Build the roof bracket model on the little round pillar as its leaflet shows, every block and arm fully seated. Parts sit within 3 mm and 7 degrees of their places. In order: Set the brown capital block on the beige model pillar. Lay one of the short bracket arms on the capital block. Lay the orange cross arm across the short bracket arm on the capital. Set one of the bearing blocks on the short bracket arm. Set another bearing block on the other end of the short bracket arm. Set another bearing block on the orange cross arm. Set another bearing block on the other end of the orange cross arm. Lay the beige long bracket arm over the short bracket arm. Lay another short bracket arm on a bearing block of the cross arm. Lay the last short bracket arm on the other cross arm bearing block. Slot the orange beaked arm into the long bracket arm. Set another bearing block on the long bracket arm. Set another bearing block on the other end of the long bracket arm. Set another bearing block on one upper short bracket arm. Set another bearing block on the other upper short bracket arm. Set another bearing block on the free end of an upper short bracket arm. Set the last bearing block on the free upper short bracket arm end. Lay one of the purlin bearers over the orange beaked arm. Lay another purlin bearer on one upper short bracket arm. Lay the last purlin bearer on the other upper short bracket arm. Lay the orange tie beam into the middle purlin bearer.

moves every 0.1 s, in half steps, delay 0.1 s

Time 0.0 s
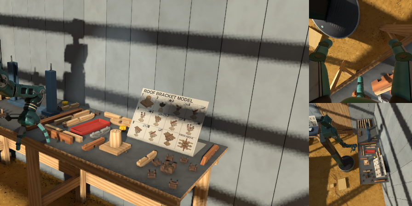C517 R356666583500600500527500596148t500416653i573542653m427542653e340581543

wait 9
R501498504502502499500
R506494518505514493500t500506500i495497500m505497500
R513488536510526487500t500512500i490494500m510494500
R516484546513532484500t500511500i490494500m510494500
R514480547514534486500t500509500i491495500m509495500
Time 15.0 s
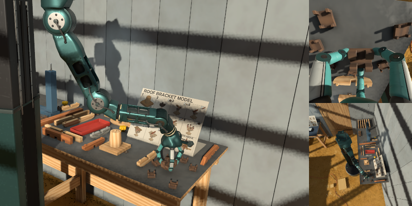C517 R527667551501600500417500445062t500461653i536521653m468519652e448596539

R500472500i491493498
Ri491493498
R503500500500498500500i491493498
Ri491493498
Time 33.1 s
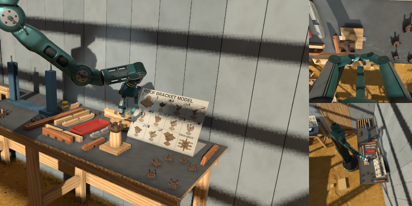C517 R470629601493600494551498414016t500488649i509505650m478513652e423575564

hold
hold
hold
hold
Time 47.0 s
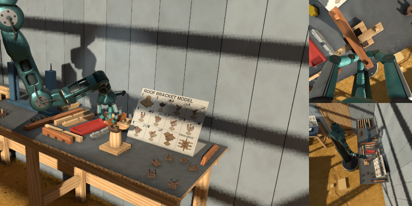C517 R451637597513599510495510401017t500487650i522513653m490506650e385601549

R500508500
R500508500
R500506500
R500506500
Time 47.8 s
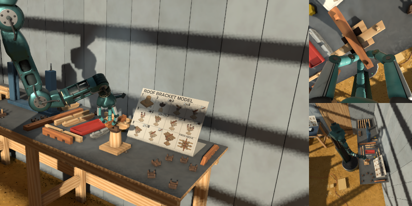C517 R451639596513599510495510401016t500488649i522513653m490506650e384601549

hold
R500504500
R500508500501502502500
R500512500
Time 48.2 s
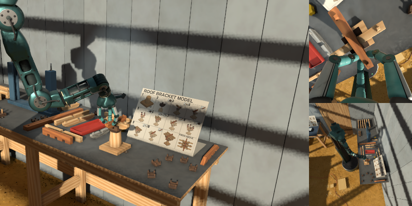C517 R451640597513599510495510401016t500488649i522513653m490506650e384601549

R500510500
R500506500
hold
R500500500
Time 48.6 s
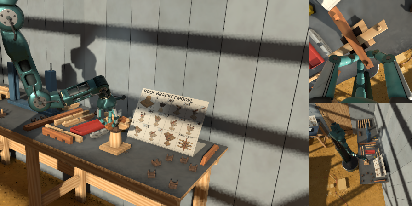C517 R451642597512599510494511401016t500488649i522513653m490506650e383601548

hold
Rt500495500i503502500m497502500
Rt500496499
Rt500496499i503502499
Rt500497500i503502499m497502500
Rt500499501i503502500m497502500
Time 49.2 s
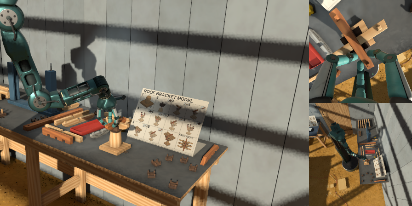C517 R451642597512599510494511401023t500484649i525514653m487507650e383601548

Rt500498502m495503501
Rt500498503m497502502
Rt500497503m499501502
hold
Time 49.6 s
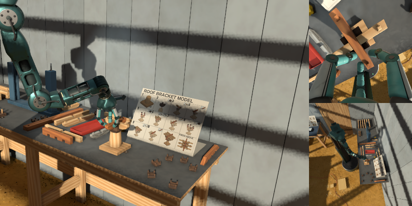C517 R451642597512599510494511401031t500480651i528516653m483510651e383601548

Rm500500501
hold
Ri501501500
hold
R500494500
R500466500
R500434500
R500420500
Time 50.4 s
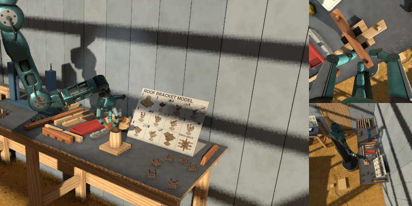C517 R451640597512599510494511401033t500479653i529517653m483510652e384601549

R500430500
R500458500
R500484500
hold
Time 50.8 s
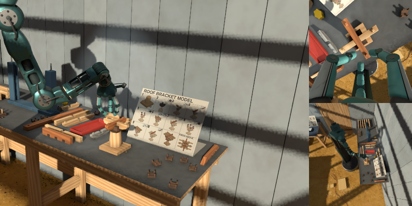C517 R451626597512599510494511401033t500479653i529517653m483510652e388599550

hold
B501500499
B506500494
B517500484
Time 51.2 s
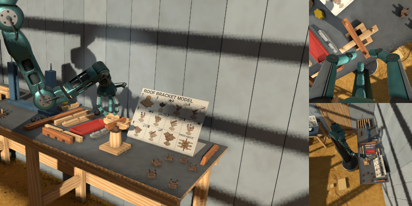C517 R451626596512599510493511401033t500479653i529517653m483510652e388599550

B530499476
B543499471
B553499464
R509504498 B560499456
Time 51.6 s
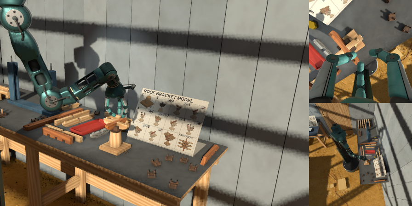C517 R466625588513599509485511402033t500479653i529517653m483510652e400599548

B565499449
B568499444
B568498441
B565498442
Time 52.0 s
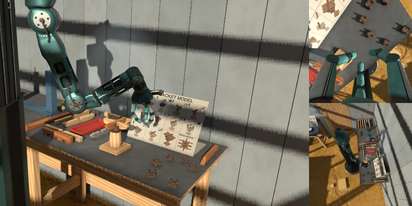C517 R499626572514599507470511405033t500479653i529517653m483510652e427599543

B560499446
B552500453
R496496501499500498500 B542500460
B529501470
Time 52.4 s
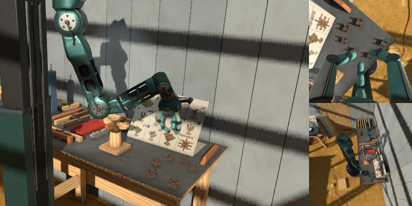C517 R529626551515599505456511411033t500479653i529517653m483510652e452599533

R494496502 B516501482
hold
R494498505
R495498504
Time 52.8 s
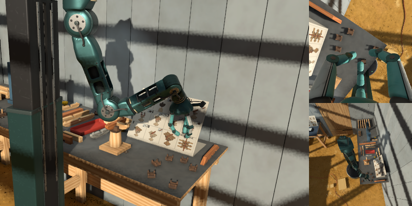C517 R537626543515599504451511413033t500479653i529517653m483510652e460599529

hold
hold
hold
hold
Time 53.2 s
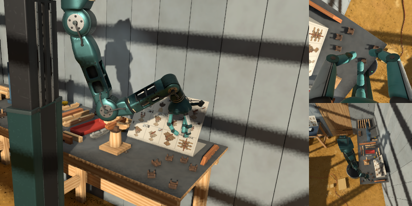C517 R536626543516599503451511414033t500479653i529517653m483510652e460599529

hold
R473518524500488503500t500496500i494496500m495503500 B500500500
R450538550498476507500t500490500i498499500m490506500
R432554566497466510500t500486500i503502500m487507500
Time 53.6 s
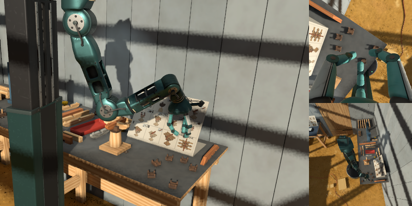C517 R535627544515599504453510412033t500478653i528516653m482510652e459600529

R429558571496464511500
R431568567496462511500
R438578560495462509500
R452590546495464509500
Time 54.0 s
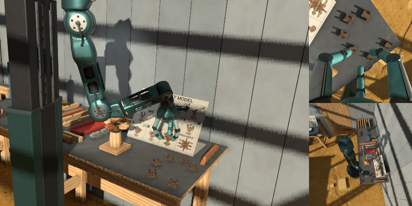C517 R521639558507600503476505403054t500464653i530517653m470517652e450602533

R465598533496466508500
R482594519498474507500
R493578508498484504500
R498544501498492501500
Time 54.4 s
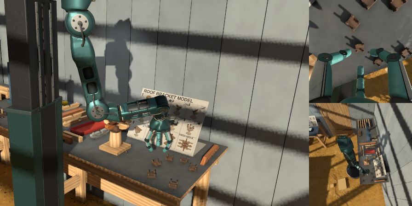C517 R513658566501600500499500400055t500464653i531518653m469518653e448603534

R499516498
hold
hold
R501516502
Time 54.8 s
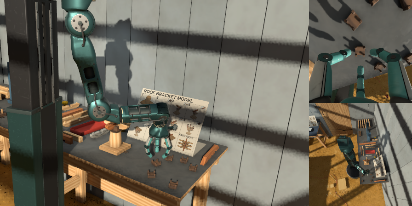C517 R513664566500600500502500400055t500464653i531518653m469518653e449602534

R501532502500502500500
R501542502500504500500
R501542502
R498538501502502499500
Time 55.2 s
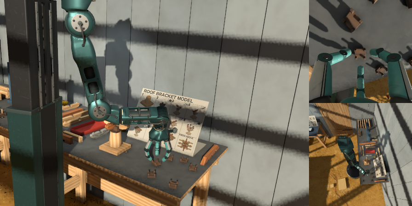C517 R513669566500600500501500400055t500464653i531518653m469518653e449602535

R498530501
R500518500
hold
hold
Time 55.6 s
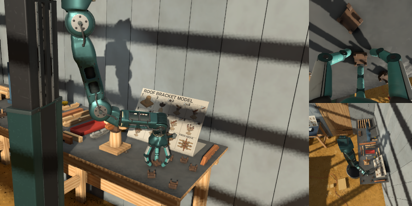C517 R513676566500600500500500400055t500464653i531518653m469518653e450602535

hold
Rt500506500i494497500m504497500
hold
Rt500506500m504497500
Rt500506500i494497499m504497500
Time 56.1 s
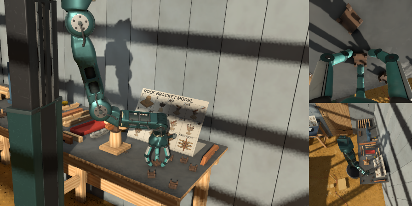C517 R513676566500600500500500400045t500469653i526515653m472516653e450602535

Rt500505500i494497500m504497500
Rt500506500m504497500
Rt500500499i500500499m505497500
Rt500504498i494497497m504498498
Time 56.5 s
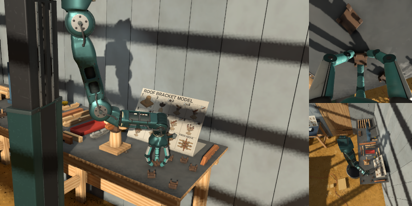C517 R513675566501600500500500400038t500473653i524514654m476514653e450602535

Rt500506497i492495496m505497497
Rt500506499i493496498m502499499
Rt500505499
Ri494496498
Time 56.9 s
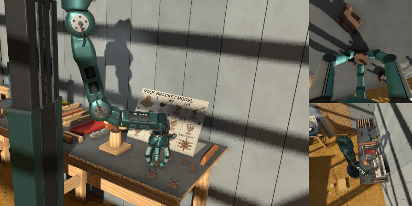C517 R513676566500600500500500400036t500473653i523513653m478513652e450602535

Ri494496498
hold
R500486500
R500460500
R500440500i494495497
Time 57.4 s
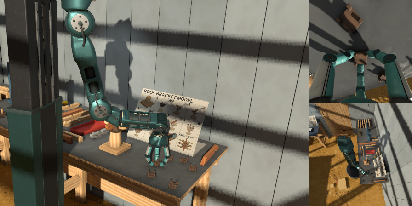C517 R513675566500600500500500400036t500473653i523514653m478513652e450602535

R500434500i494495497
R500446500t500505498i494495497m502499499
R500472500t500506498i494494498m503499499
Rt500505498i495495498m502499499
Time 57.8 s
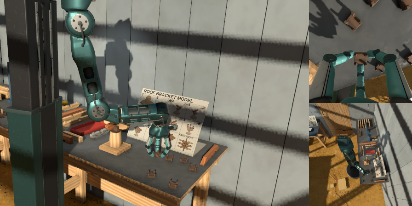C517 R513663566501600500500500400036t500473653i523513652m478513652e448603534

Ri495495498m501500499
Ri495495498
R498480501500498500500i495495498
R492444506500492500500i495495498
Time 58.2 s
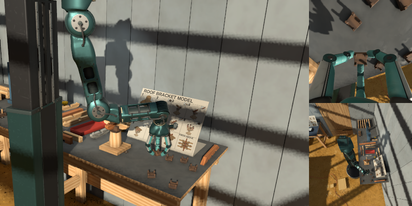C517 R513662566500600500500500400036t500473653i523513653m478513652e448602534

R480414513501488502500i495495498
R465404523501484502500i495494497m501500500
R450408534498484501500i494494497m501499500
R437418542498484501500t500506498i494493497m502499500
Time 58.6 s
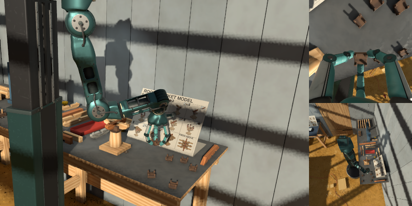C517 R509647569500600501508501400036t500473653i523513653m478513651e448603535

R427430550498484501500i493493497
R420438553500484503500i494493497
R415446557501484502500i494493497
R413456558501484502500i494493497
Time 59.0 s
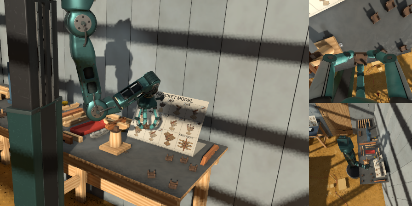C517 R495632578501600500519500402036t500473653i523513652m478513652e444603537

R410462561501484502500i494493497
R410466561500486503500i494493497
R407468563500484503500i494493497
R407472563501484502500i494493497
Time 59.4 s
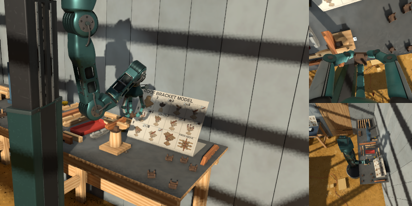C517 R477623590501600500529500404036t500473653i523513652m478513652e441603539

R406480564501484502500i494493497
R406488564501484502500i494493497
R413508561501484502500i494493497
R423536554501486502500i494493497
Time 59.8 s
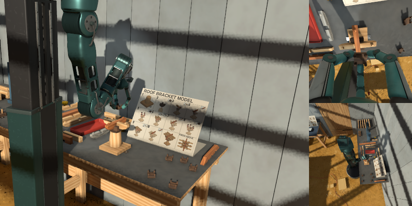C517 R458619603500600500540500408036t500473653i523513652m478513652e439603543

R443560540501488502500i494493497
R471570521501492502500i494493497
R494558505i494493497
R502532499i494493498
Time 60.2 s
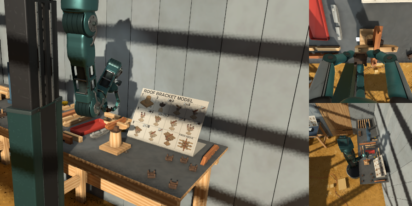C517 R446629612500600500548499412036t500473653i523513652m478513652e435603542

R502510499i495494498m501500499
Rt500505499i495495499
Ri495495498
R498504501i495495497
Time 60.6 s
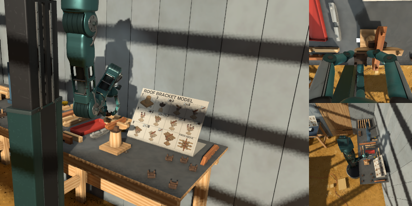C517 R446633612500600500548500412036t500473653i523514653m478513652e435604540

R498508501t500505498i495494497
R498510501i495495498m500500501
R498508501i495495498
R498506501i495495498
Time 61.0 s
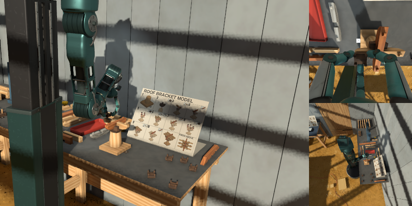C517 R446634612500600500548500412036t500473653i523513652m478513652e435604540

R500506500i495496498m503498498
R500506500i495496498
R500506500i495495498m501499499
R500506500i495495498
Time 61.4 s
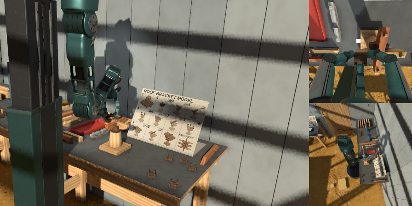C517 R446636612500600500548500412036t500474653i524514653m478512651e434604539

R500506500i495495498
R500504500i495495498
R500504500i495495498
Ri495495498
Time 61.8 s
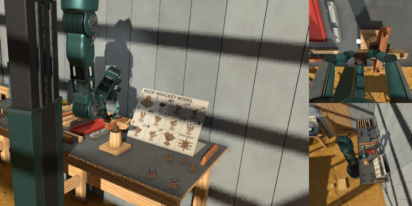C517 R446637612500600500548500412036t500474653i524514653m478513651e434604539

Ri495495498
R500500500i495495498
Ri495495498m501500500
Ri495495498
Rt500502499i497497499
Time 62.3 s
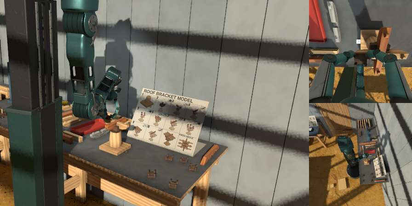C517 R446637612500600500548500412036t500474653i524514653m478513652e434604539

Rt500499500i499500500
Ri501500500m499500500
Rt500499500i502501500m498501500
Rt500498500i502501500m497502500
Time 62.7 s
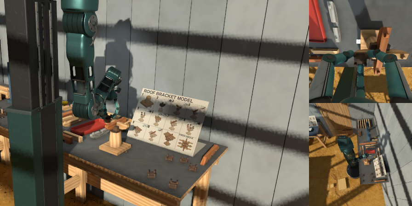C517 R446637612500600500548500412038t500472653i524514653m478513652e434604539

Rt500497500i503501500m497502500
Rt500492500i506503500m493504501
Rt500494500
hold
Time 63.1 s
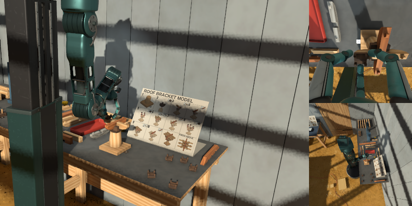C517 R446637612500600500548500412046t500468653i528516653m474515652e434604539

hold
hold
hold
R500488500
R500468500
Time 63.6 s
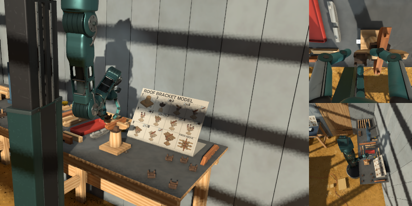C517 R446637612500600500548500412055t500464653i531518653m470517653e434604539

R500450500
R500444500
R500456500500502500500
R500478500
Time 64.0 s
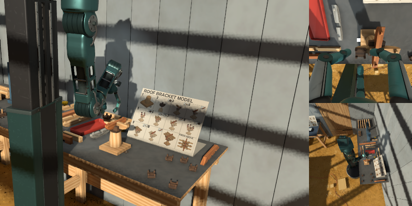C517 R446627612500600501548501412055t500464653i531518653m470518653e435603542

R500494500500500500500
hold
hold
R538504487500512500500
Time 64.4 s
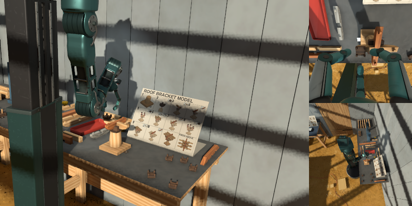C517 R446626612500600501548501412055t500464653i531518653m470518653e436603544

R577508475500526500500
R602510465500536500500
R608510463500536500500
R611510463499538498500
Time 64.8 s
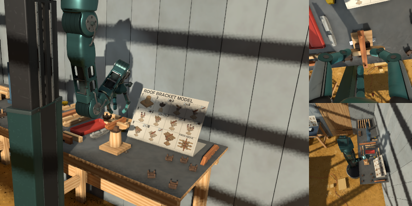C517 R461627607499600501531501405055t500464653i531518653m470518653e437603541

R612510465499538498500
R612510465499538498500
R612510465499538498500
R611510463499538498500
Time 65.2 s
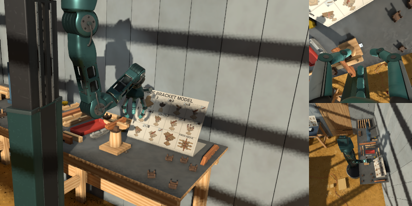C517 R484629600499600501505501400055t500464653i531518653m470518653e442603541

R611510463499538498500
R611510463499538498500
R610510464500538497500
R610514464500538497500
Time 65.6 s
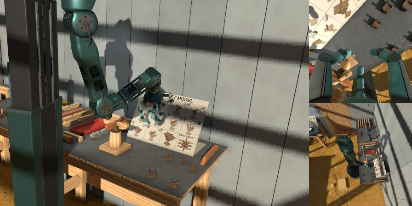C517 R507631592499600500478500402055t500464653i531518653m470518653e451601543

R611520463499538498500
R610528464499538498500
R605536465499536498500
R598550469500536497500
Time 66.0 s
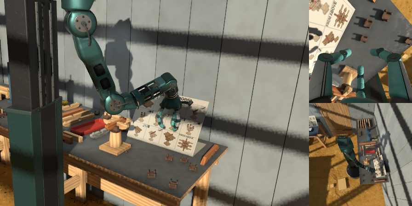C517 R529636584499600500453500412055t500464653i531518653m470518653e461598544

R587566472500538497500
R568584479500538497500
R550596486499536498500
R527592492499528498500
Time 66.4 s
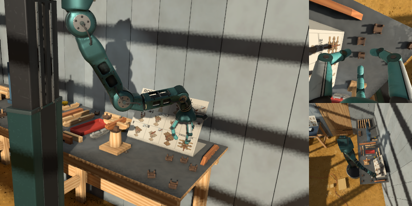C517 R545651579499600500431500427055t500464653i531518653m470518653e471594544

R510578497500518497500
R500548500
R498518501500502497500
hold
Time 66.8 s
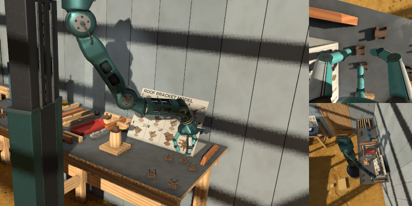C517 R548664578499600500424500435055t500464653i531518653m470518653e474592545

R498500501
hold
hold
R500516500
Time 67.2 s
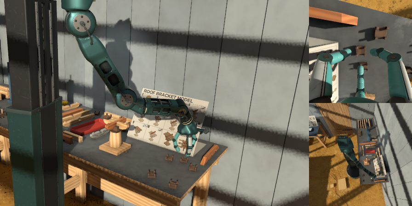C517 R548664578500600500424500435055t500464653i531518653m470518653e473592545

R502534499
R500544497500498500500
R503542498
R502538499
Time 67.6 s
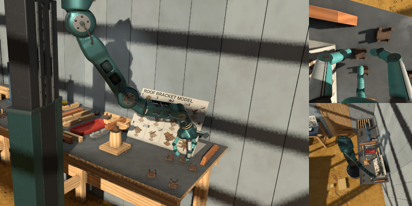C517 R548671578500600500424500435055t500464653i531518653m470518653e475591546

R502530499
hold
R500506500
R500500500
